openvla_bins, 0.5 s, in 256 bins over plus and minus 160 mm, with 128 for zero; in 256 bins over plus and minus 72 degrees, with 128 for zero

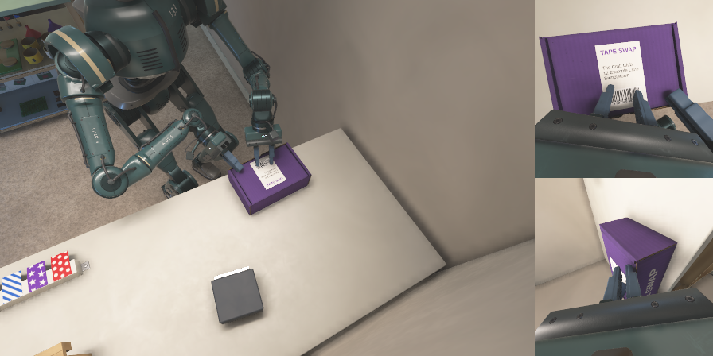R -95 -35 954, 69 71 15, -38 17 91, 9. L -10 -55 969, 3 82 58, -99 12 -11, 35. Base. Camera 915, 4 -48 -88

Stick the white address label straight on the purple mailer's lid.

118 119 85 132 124 132 69 148 109 95 128 129 128 103 128 128 128
